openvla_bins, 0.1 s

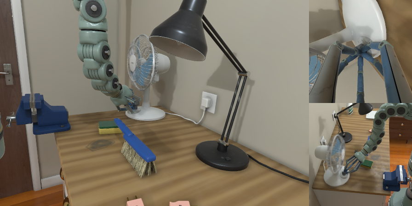R -107 12 945, 24 30 92, -97 17 20, 7, tips 0 -4 188, 11 -4 190, 5 8 189, -10 13 192, -11 -4 191. Camera 320, 6 -96 -26

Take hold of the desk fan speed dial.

128 128 128 128 139 131 0 128 128 128 128 128 128 128 128 128 128 128 128 128 128 128
